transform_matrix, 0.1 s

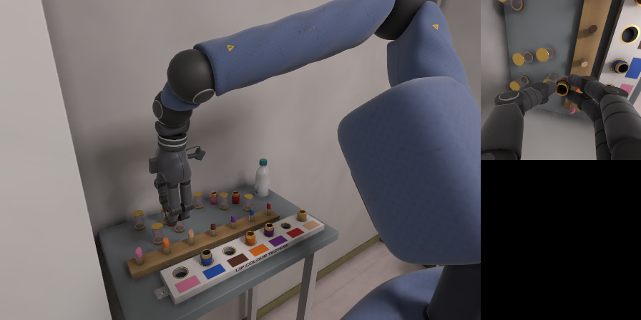R 553 181 111, 15 7 -99, -96 -24 -17, 16, tips 0 -18 176, 15 20 178, -15 20 178. Base. Camera -24 258 469, 85 -39 -37, -41 -91 2
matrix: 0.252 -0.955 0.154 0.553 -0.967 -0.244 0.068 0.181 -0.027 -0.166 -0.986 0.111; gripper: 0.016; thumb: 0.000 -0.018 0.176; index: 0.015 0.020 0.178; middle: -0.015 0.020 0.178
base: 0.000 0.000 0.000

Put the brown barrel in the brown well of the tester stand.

matrix: 0.097 -0.987 0.125 0.523 -0.995 -0.094 0.030 0.138 -0.018 -0.127 -0.992 0.110; gripper: 0.001; thumb: 0.000 -0.012 0.174; index: 0.015 0.014 0.176; middle: -0.015 0.014 0.176
